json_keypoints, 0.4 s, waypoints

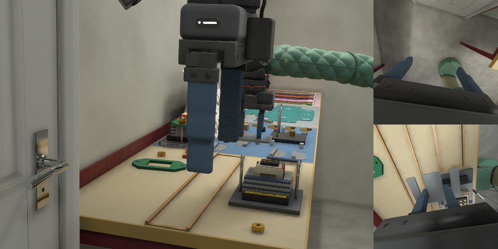R 687 -380 150, 0 0 -100, -100 0 0, 38. L 605 469 321, 0 0 -100, 0 -100 0, 110. Base. Camera 518 893 422, 26 -95 -19, -96 -27 4
{"right": {"points": [686.9, -379.0, 270.1, 716.1, -379.6, 150.2, 658.6, -379.4, 150.0]}, "left": {"points": [605.6, 468.7, 441.2, 605.4, 403.7, 321.2, 605.3, 533.7, 321.2]}, "base": [0.0, 0.0, 0.000]}

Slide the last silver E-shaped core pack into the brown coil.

{"right": {"points": [644.0, -267.4, 265.2, 667.8, -267.4, 145.2, 620.3, -267.2, 145.2]}, "left": {"points": [605.6, 469.2, 440.9, 605.4, 404.2, 320.9, 605.4, 534.2, 320.9]}}
